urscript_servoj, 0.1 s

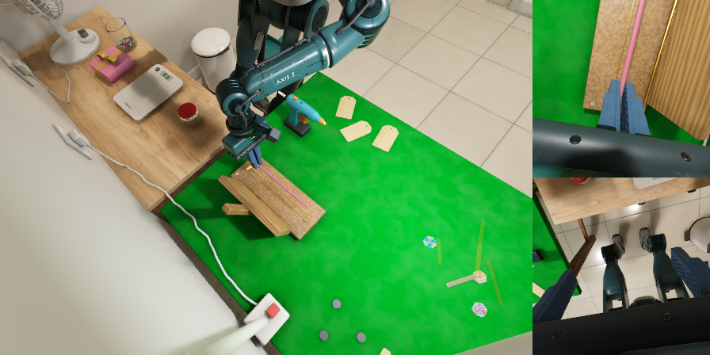R joints 99 13 -81 105 -79 99 -86, 352 19 356, 0 0 -100, 0 -100 0, 110. L joints 47 55 -58 82 55 -83 114, 493 424 92, 7 21 -98, 100 1 7, 4. Torso joints 441. Camera 665 723 704, -23 -36 -90, -70 70 -10
servoj([1.7197, 0.2227, -1.4052, 1.8358, -1.3769, 1.7215, -1.5008]) # right
rq_move(0) # right
servoj([0.8186, 0.9640, -1.0078, 1.4382, 0.9587, -1.4521, 1.9944]) # left
rq_move(245) # left
set_torso([0.441])

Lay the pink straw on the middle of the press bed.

servoj([1.7180, 0.2227, -1.4066, 1.8365, -1.3788, 1.7201, -1.5006]) # right
servoj([0.8353, 0.9710, -1.0376, 1.4360, 0.9721, -1.4383, 1.9999]) # left
rq_move(255) # left
set_torso([0.442])
